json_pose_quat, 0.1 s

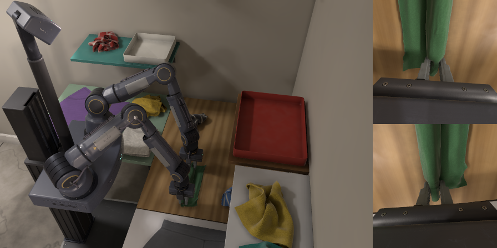R 491 -42 766, 3 0 -100, 100 -6 3, 18. L 501 169 765, 4 0 -100, -100 6 -4, 18. Base. Camera 681 -927 2154, -13 70 -70, 99 16 -2
{"right": {"position": [0.491, -0.042, 0.766], "rotation": [0.012, 0.727, 0.686, 0.012], "gripper": 0.018}, "left": {"position": [0.501, 0.169, 0.765], "rotation": [0.014, -0.687, 0.727, -0.013], "gripper": 0.018}, "base": [0.000, 0.000, 0.000]}

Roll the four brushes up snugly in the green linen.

{"right": {"position": [0.492, -0.043, 0.765], "rotation": [0.013, 0.727, 0.686, 0.011], "gripper": 0.009}, "left": {"position": [0.500, 0.168, 0.765], "gripper": 0.009}}
